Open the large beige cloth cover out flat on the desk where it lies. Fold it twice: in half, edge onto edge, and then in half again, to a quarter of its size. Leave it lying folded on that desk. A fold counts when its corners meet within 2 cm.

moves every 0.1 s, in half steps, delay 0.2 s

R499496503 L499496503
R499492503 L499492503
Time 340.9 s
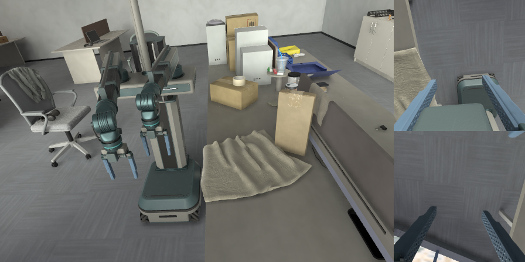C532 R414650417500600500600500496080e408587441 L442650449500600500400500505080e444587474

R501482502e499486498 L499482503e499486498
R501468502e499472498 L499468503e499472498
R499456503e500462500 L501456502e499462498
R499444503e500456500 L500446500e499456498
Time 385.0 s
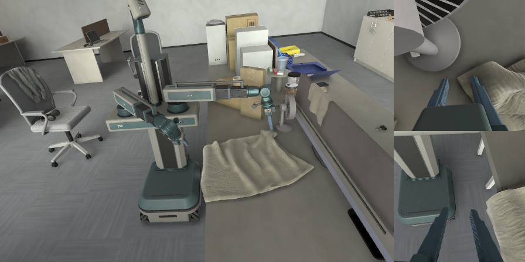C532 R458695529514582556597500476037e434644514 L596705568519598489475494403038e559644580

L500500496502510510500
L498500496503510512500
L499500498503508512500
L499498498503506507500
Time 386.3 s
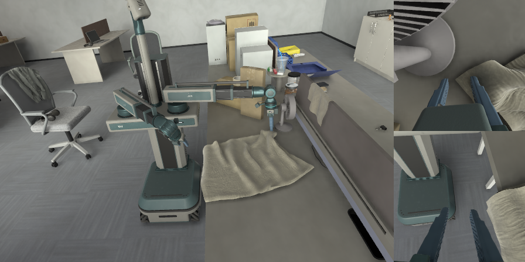C532 R458697529514582556597500476037e434645514 L596708567508599491467494406038e566645578

hold
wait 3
L500498500
R498500501
hold
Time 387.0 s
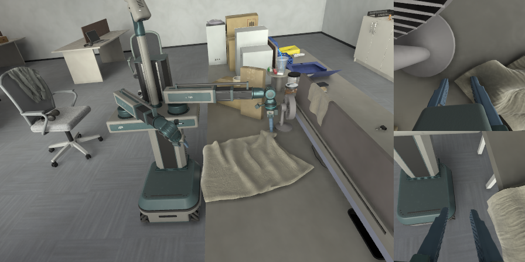C532 R458698529514582556597500476037e434646514 L596709567508599491467494406038e566646578

hold
hold
L498498501
R500500500
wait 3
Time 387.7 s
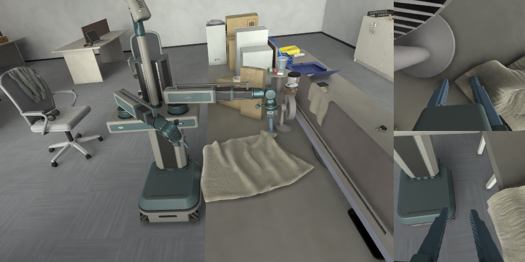C532 R458698529514582556597500476037e434647514 L596709567508599491467494406038e566647578

L498498501
R498500501
L498498501
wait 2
R498500501
L498500501
R498500501
R498500501
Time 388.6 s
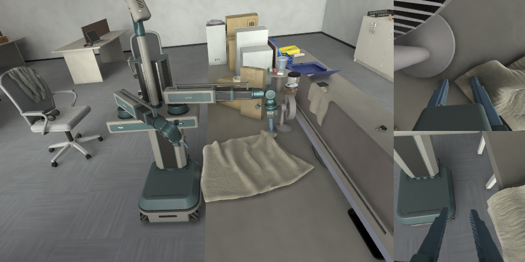C532 R458698528514582556597500476037e434647513 L596709567508599491467494406038e566647578

hold
hold
L497498499500500500485
L496498495500500500477
L497496493
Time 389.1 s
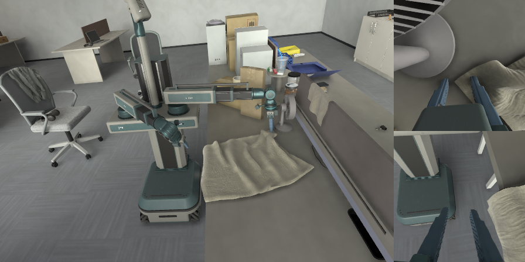C532 R458699529514582556597500476037e434647514 L596710567508599491467494406038e566647578

L497496493502500499471
L497496493
L498496495502500499490
L498496495500500500493
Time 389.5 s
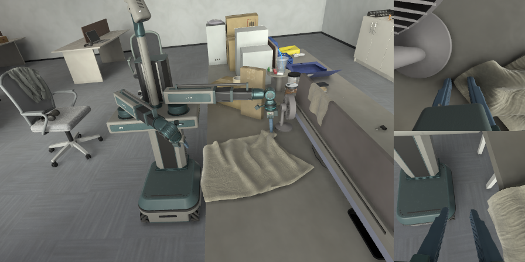C532 R458699528514582556597500476037e434647513 L595710566508599491467494406020e566647577

L498498495
L497498493
L496496491502500499491
L495496493502500499493
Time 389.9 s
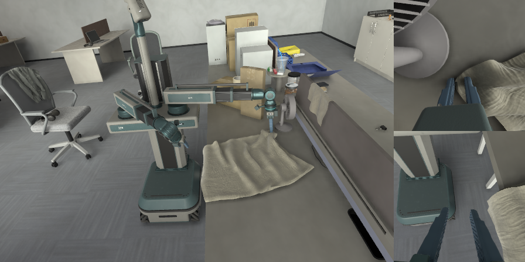C532 R458699529514582556597500476037e434647513 L595710565508599490467493406017e565647577

L498496501502500499495
hold
hold
hold
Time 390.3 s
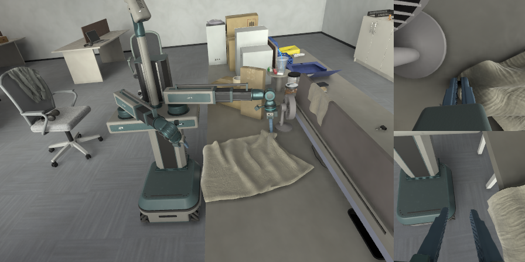C532 R458699529514582556597500476037e434647513 L594710564508599491467494406006e565647575

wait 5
L499494498495500493500
L499492492490500487500
L496486486485500480500
L496478482478502475500
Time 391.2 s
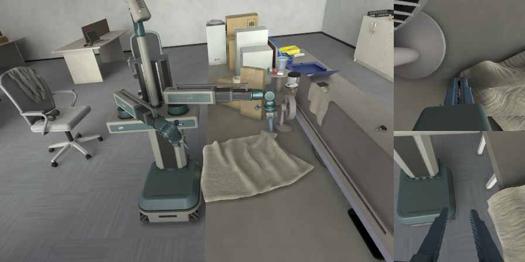C532 R458699529514582556597500476037e434647513 L594710563510599489467493406003e564647576

L496470482475502472500
L496464482475500472500
L497460484476500471500
L496456482476500471500
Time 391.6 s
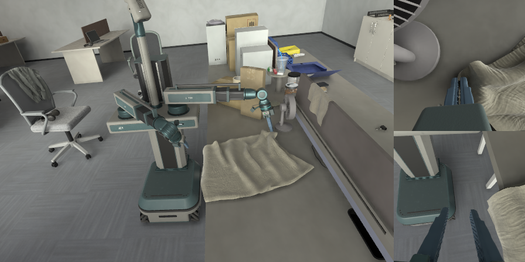C532 R458699529514582556597500476037e434647513 L594706560526593475464485408003e553647581

L496452480475500472500
L496448482475502474500
L498448486478502475500
L497450488481500476500
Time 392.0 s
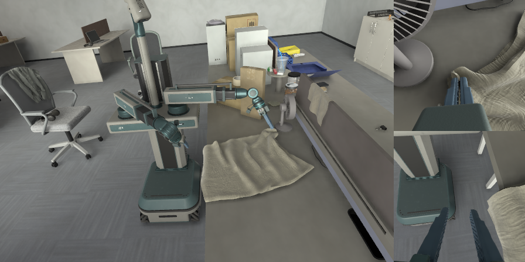C532 R458699528514582556597500476037e434647513 L594698556545580460461477411003e541647586

L497458488483500481500
L498468490488500488500
L498482496
L497490499
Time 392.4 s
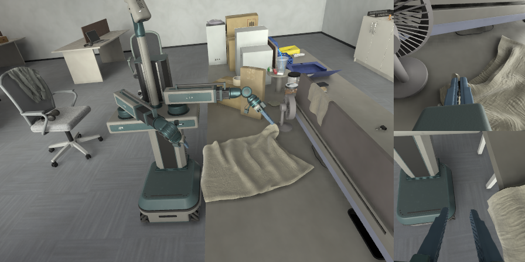C532 R458699528514582556597500476037e434647513 L593688553557565449456471415003e533647589

L498494501499500498500
hold
hold
R502498504 L502486495494502496500
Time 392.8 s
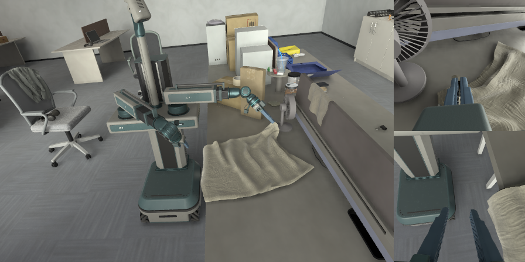C532 R458699528514582556597500476037e434647513 L593686552559561447455471416003e532647589

R508498508 L507470486486502493500
R512498512 L513454479479500487500
R515498515 L516440476473500483500
R516498517 L517430473470500481500
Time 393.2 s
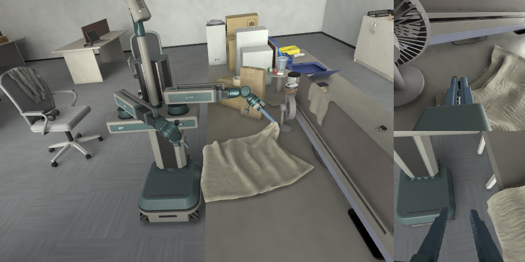C532 R459699529514582556597500476037e435647514 L594684551560557444454468417003e532647589

R516498517 L518426470470500481500
R518498516 L518426470470500481500
R518498516 L518424470470502481500
R515498515 L518422472470502481500
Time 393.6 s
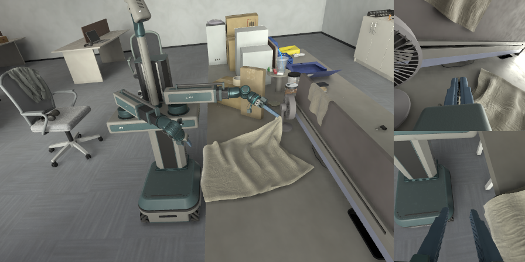C532 R463699532514582556597500476037e438647517 L598672546566539436450459424003e532647589

R515496515 L518422470470502481500
R518496516 L518420470470502481500
R518498516 L518420470470502481500
R518498516 L517420473470502481500
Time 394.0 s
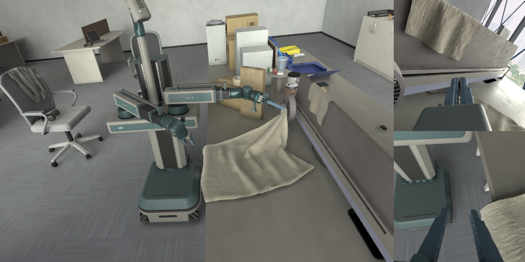C532 R467699536514582556597500476037e441647520 L603655539569512429442450435003e534647587

R516498517 L517420473470502481500
R515498515 L515426474470502482500
R514496511 L514434477474504485500
R511496510 L510446483479504487500
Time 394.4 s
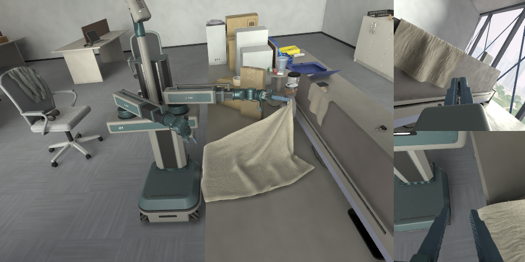C532 R471699539514582556597500476037e445647522 L607640532568487428434446447003e539647583

R506498508 L506460489485502491500
R502498505 L502476495491500495500
hold
hold
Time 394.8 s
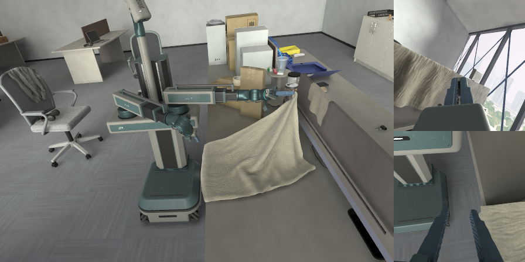C532 R474699542514582556597500476037e447647524 L610629528565470430428445457003e544647578

hold
hold
hold
L496494502
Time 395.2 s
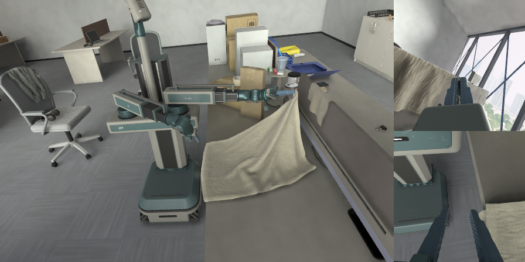C532 R474699542514582556597500476037e447647524 L610628528565469430428445457003e545647578

hold
hold
hold
hold
hold
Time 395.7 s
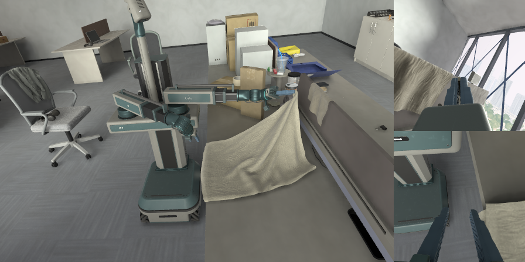C532 R474699542514582556597500476037e447647524 L610628528565469430428445457003e545647578

R498496501
R498488501e502490499 L498486501e503490501
R498476501e502478499 L498474501e503478501
R498466501e502470499 L498464501e503470501
R498472501e502474499 L498468501e503474501
hold
